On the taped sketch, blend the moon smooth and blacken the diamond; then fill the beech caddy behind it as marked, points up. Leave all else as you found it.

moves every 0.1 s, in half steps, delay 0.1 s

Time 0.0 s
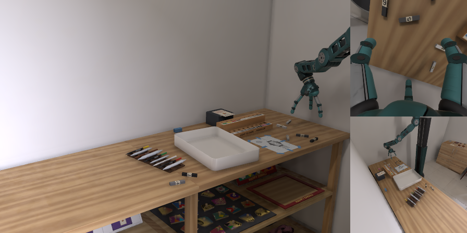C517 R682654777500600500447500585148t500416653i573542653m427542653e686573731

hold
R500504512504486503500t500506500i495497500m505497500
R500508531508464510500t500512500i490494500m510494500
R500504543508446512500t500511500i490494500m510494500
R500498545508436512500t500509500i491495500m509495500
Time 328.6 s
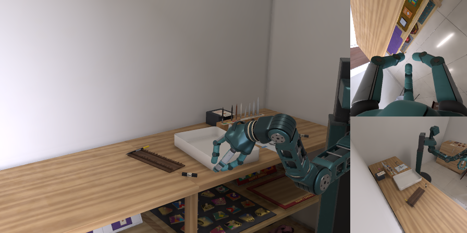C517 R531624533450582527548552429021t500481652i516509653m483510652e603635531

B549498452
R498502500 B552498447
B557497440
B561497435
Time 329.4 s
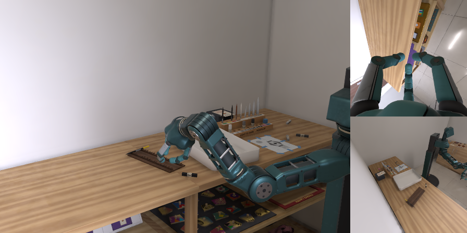C517 R490624552465582545515552416021t500481652i516509653m483510652e555635522

B571495420
B571495418
B572495418
B572495418
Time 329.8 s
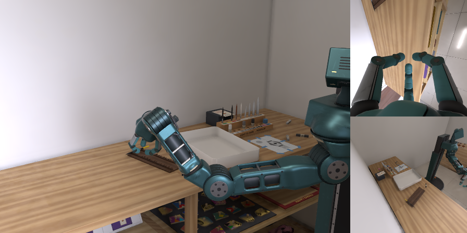C517 R470624572478582552494552415021t500481652i516509653m483510652e526635526

R500500502 B571495418
B569495420
B568495422
B565495425
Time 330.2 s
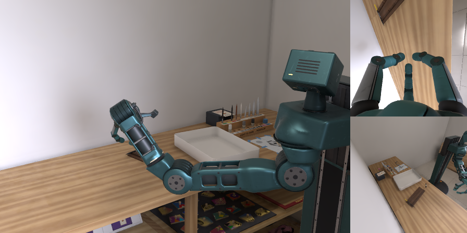C517 R456624596491582556473552419021t500481652i516509653m483510652e499635537

B563495428
B559495432
B556496437
R500500500 B552496444
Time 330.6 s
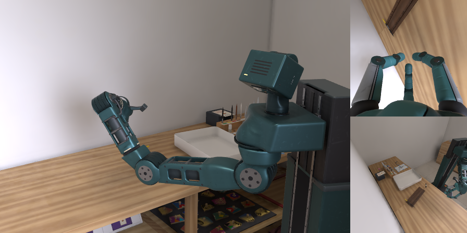C517 R450624619504583556456552427021t500481652i516509653m483510652e479635553

B548497448
B543497454
B538498460
B533498467
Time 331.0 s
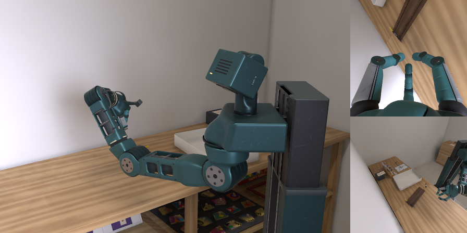C517 R448624637513583555445552435021t500481652i516509653m483510652e466635567

R502498498 B528499473
B521499481
B515499487
R501498496 B510499491
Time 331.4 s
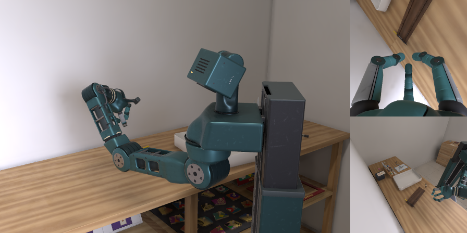C517 R447624645517583554440552439021t500481652i516509653m483510652e460635574

hold
R500500500
hold
hold
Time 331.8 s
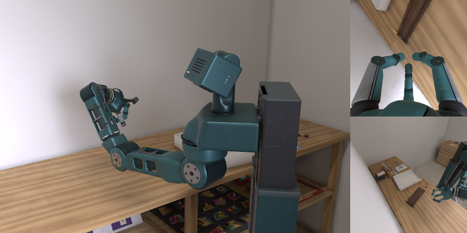C517 R446624645517582554440552439021t500481652i516509653m483510652e459635574

hold
hold
hold
hold
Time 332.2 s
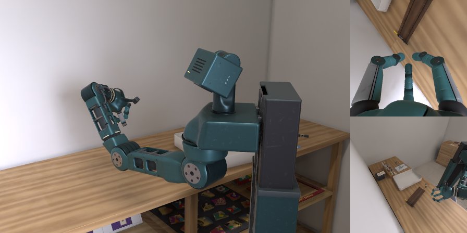C517 R447624646517582554440552439021t500481652i516509653m483510652e460635574

hold
hold
R485518503500498500500t500502500i498499500m502499500
R472538509502494498500i497498499m502499499
R461552513503492496500t500507498i491495496m509495496
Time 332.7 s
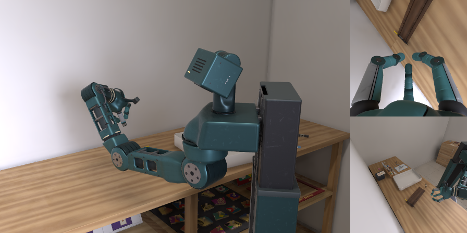C517 R445627646516582554441552439020t500482652i515509653m484509652e459637574

R455558514502492498500t500501500i499499500m501499500
R459554511502494498500t500505498i493496497m507496497
R470540509502494498500t500498501i503502502m497501502
R483522505500496500500
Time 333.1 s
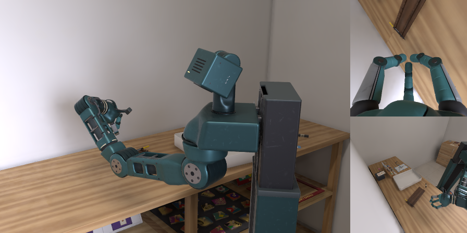C517 R436638649515581557445555437008t500487651i510506650m489506650e459641571

hold
hold
hold
hold
B500500499
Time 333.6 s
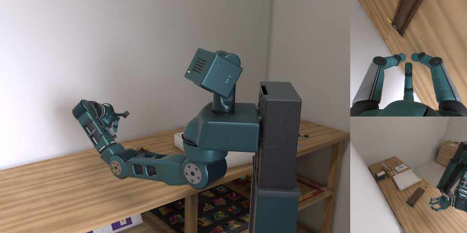C517 R435640650514581557446554436015t500484652i513508652m486508652e459641571

B504500491
B511500475
R502502502 B518499460
R499504504 B523499452
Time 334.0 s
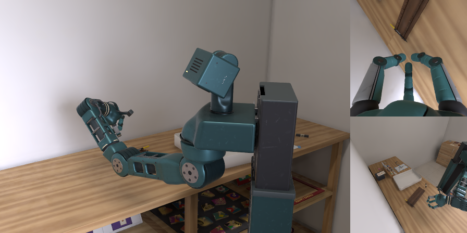C517 R443640659519581555440554441015t500484652i513508652m486508652e460641579

B526499448
B528499446
R500498500 B527499446
B523500453
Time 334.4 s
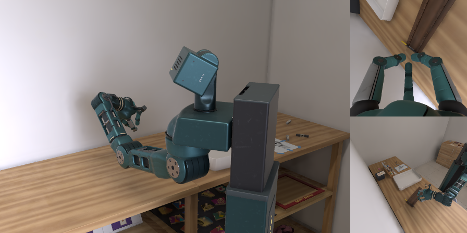C517 R460640678529581550430554453015t500484652i513508652m486508652e461641597

B517500464
B510500477
R501496496
R499498496
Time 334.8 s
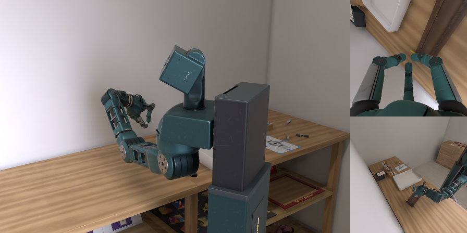C517 R467640685533581548427554458015t500484652i513508652m486508652e462641603

hold
hold
hold
hold
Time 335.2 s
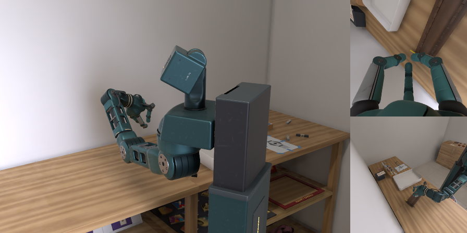C517 R467640685533581548427554458015t500484652i513508652m486508652e462641603

hold
hold
hold
R498504502
R485522503500496500500
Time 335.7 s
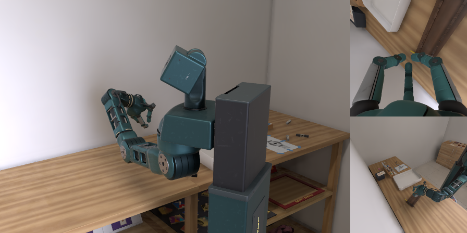C517 R468640685533581548427554459015t500484652i513508652m486508652e463641603

R468544506500492502500
R451564509498488502500
R441578511498484502500
R441582511499484504500
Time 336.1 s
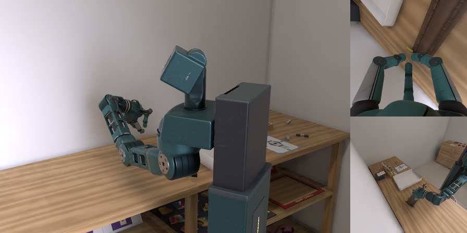C517 R460651687529582549430553453015t500484652i513508652m486508652e461646600

R449576511499484504500
R466564506
R483554503500494502500
R494540501
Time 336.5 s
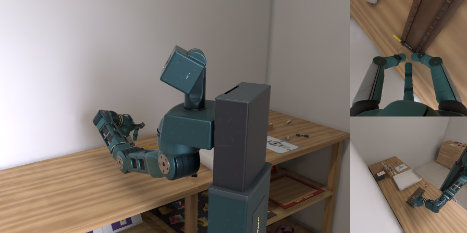C517 R450667689523583551433552447015t500484652i513508652m486508652e460651598

R500530500
R502516500
hold
R500500500
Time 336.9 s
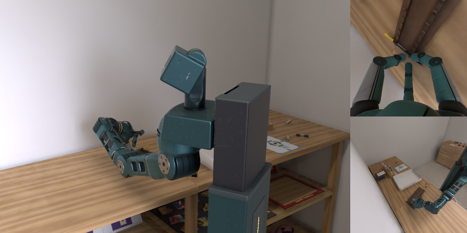C517 R450672689522583551434551446015t500484652i513508652m486508652e460653597

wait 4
R498502498
R498506498
R498512500
R498518502
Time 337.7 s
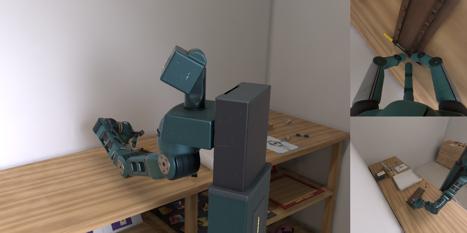C517 R449673689522583552433551446015t500484652i513508652m486508652e460653597

R498518502
R498514502
R498508502
hold
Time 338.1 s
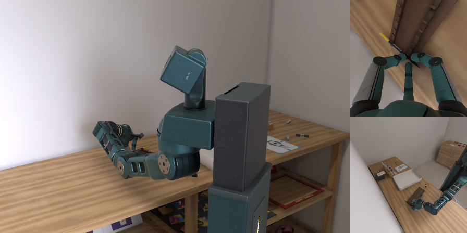C517 R449677689522583551433551446015t500484652i513508652m486508652e460654597

hold
hold
Ri492496499m508495499
hold
hold
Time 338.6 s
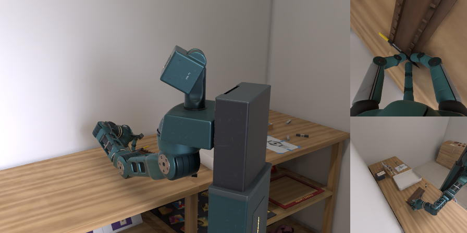C517 R449677689522583551433551446009t500484652i510506653m490506652e460653597

Ri494496498m507496498
Ri491495496m510494496
Ri488493493m511494495
Ri487492492m512493493
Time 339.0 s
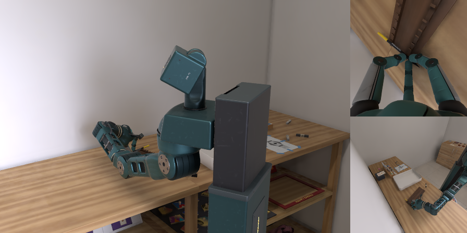C517 R449677689522583552433551446007t500484652i508505653m492505653e460653597

Ri486492491m514492491
Ri486492491
hold
hold
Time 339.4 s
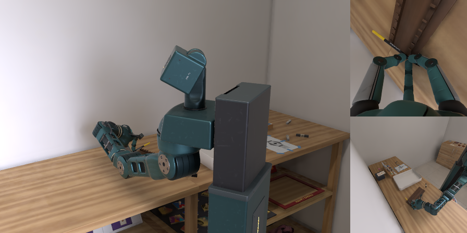C517 R449677689522583551433551446004t500484652i507504652m493504652e460653597

R500498500
R500490500e500494498
R500480500e500482498
R500468500e500470498
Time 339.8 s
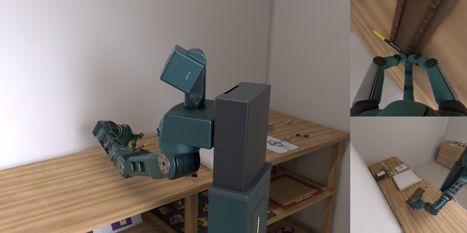C517 R449674689522583551433551446004t500484652i507504652m493504652e460652597

R500460500e500464500
R500456500e500464500
R500460500e500466500
R500466500e500468498
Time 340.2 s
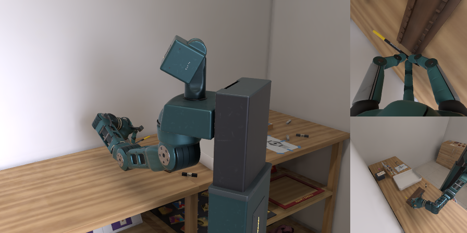C517 R449666689522583551434551446004t500484652i507504652m493504652e460644597

R500468500e500468498
R500468500e500468498
R500466500e500468498
R500468500e500470498
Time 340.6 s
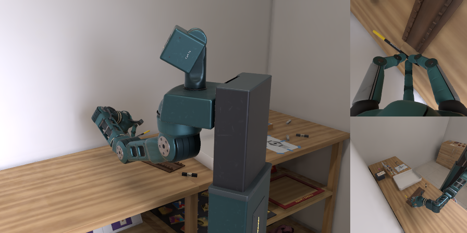C517 R449658689522583551433551446004t500484652i507504652m493504652e460637597

R500472500e500472498
R500472500e500472498
R500470500e500470498
R500468500e500468498
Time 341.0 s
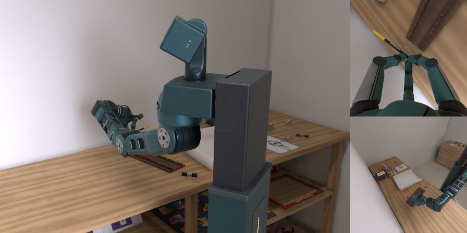C517 R449652689522583551433551446004t500484652i507504652m493504652e460630597

R500468500e500468498
R500470500e500470498
R500468500e500470498
R500468500e500470498
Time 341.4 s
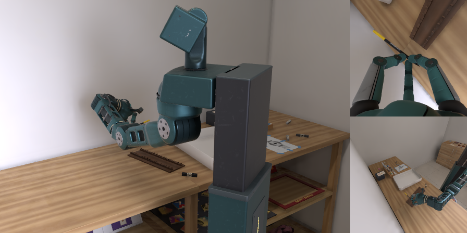C517 R449645689522583551433551446004t500484652i507504652m493504652e460623597

R500470500e500470498
R500470500e500470498
R500468500e500470498
R500470500e501470496
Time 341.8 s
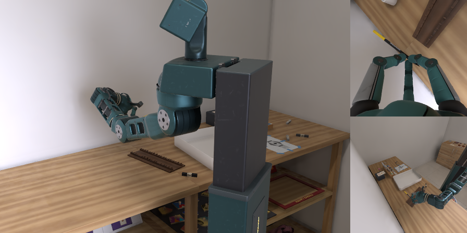C517 R449638689522583551433551446004t500484652i507504652m493504652e460616597

R500466500e500468498
R500468500e500470498
R500472500e500472498
R500472500e500470498
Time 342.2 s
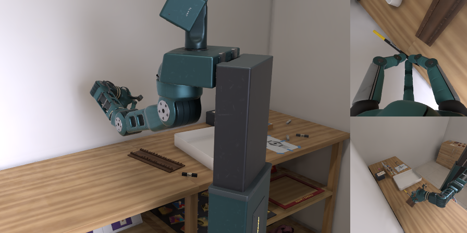C517 R449632689522583552433551446004t500484652i507504652m493504652e460610597

R500470500e500470498
R500470498e500470498
R500474498e501470496
R498482500e501476496
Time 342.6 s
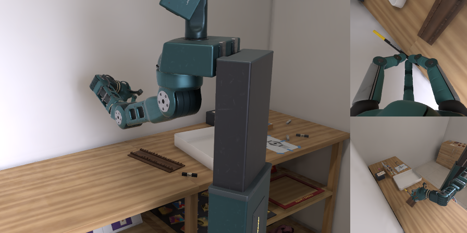C517 R449625689522583552433551446004t500484652i507504652m493504652e460603597

Re502488498
hold
hold
hold
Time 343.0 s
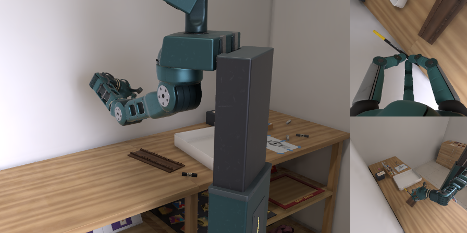C517 R449625689522583551433551446004t500484652i507504652m493504652e460601597

hold
R492502468500498508500
R482508435499496516500
R473514405497494524500
R468514390498494530500
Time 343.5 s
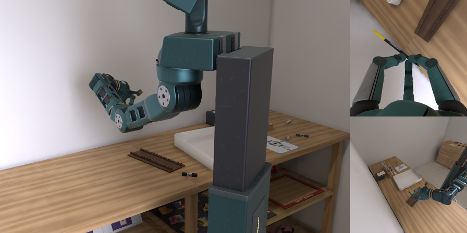C517 R446626680514584552431545444005t500484652i507504652m493504652e461614590

R470516380498492534500
R471516376496490534500
R473516377496488534500
R473516375496488534500
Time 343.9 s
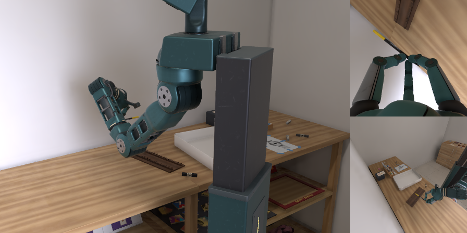C517 R438629654489585551426527439005t500484652i507504652m493504652e465630575

R475514377496488534500
R476514381496488534500
R480512401495490528500
R486508424496492522500
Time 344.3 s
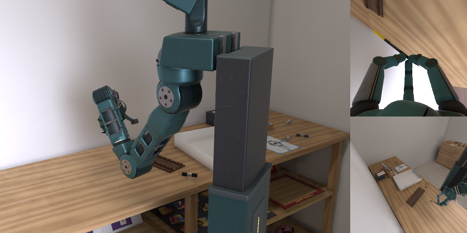C517 R432632628463580547427507432005t500484652i507504652m493504652e471641561

R490504457497496514500
hold
hold
hold
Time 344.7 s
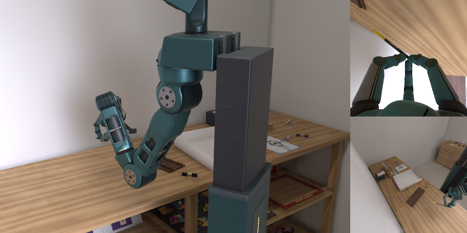C517 R430633620456577545429500430005t500484652i507504652m493504652e472643558

hold
B492500500
B481500500
B473500501
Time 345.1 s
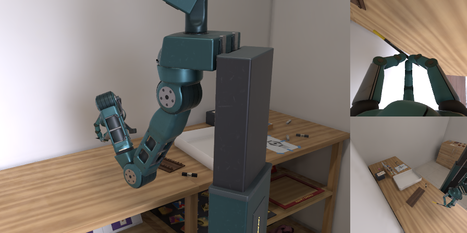C517 R431634620456578545429500430005t500484652i507504652m493504652e475643557

B478500502
B489500503
B499500507
B502500513
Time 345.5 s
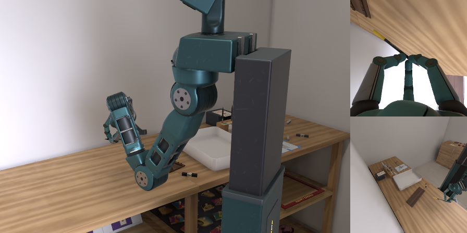C517 R440632615455577545429500430005t500484652i507504652m493504652e480643553

B501500522
R503498496 B500500530
B500500538
B500500546
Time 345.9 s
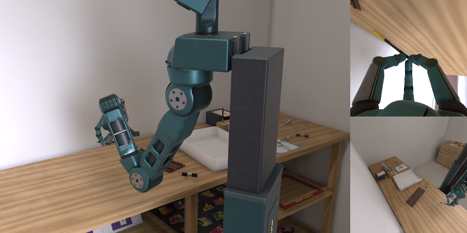C517 R431633608452578541434500424005t500484652i507504652m493504652e477643549

B500500554
R494502501 B500500560
R498500498500498500500 B500500565
B500500570
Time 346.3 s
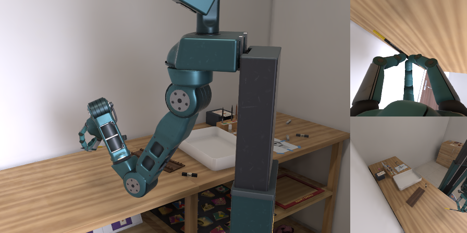C517 R416633590446578533448500414005t500484652i507504652m493504652e472643539

B499500574
B499500578
B500500580
B500500582
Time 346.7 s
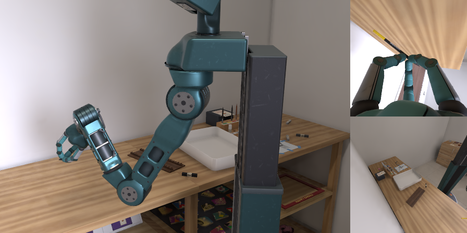C517 R404633562440578519470500405005t500484652i507504652m493504652e469643524

B500500581
B500500581
B500500580
B500500579
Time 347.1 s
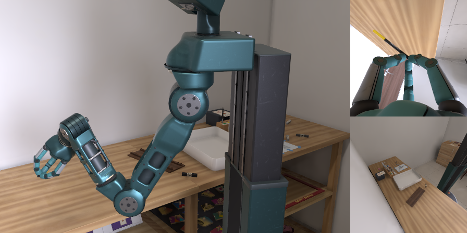C517 R396633529437578504494500400005t500484652i507504652m493504652e470643509

B500500575
B500500570
B500500565
B500500560
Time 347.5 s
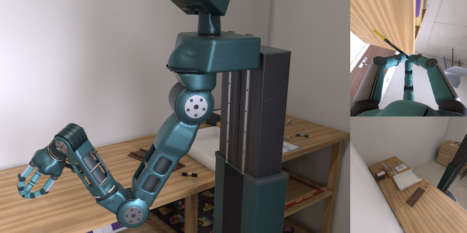C517 R397633499438578490516500401005t500484652i507504652m493504652e473643496

B499500555
B499500547
B500500539
R500500502 B500500531
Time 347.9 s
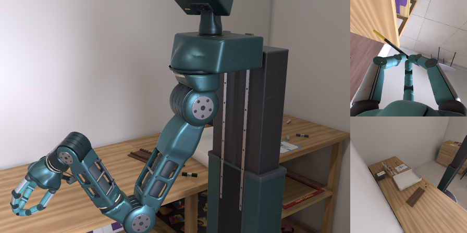C517 R402633478440578480532500405005t500484652i507504652m493504652e477643488

B500500523
R500500502 B500500515
hold
R500500502 B497500501
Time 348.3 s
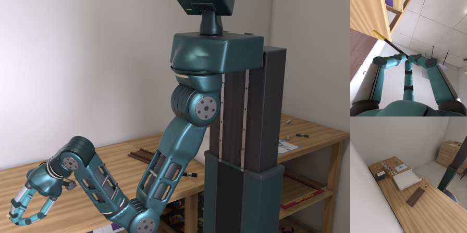C517 R405633471441578476538500407005t500484652i507504652m493504652e478643485

B492500499
B485500499
R504496503500502500500 B478500500
B472500501
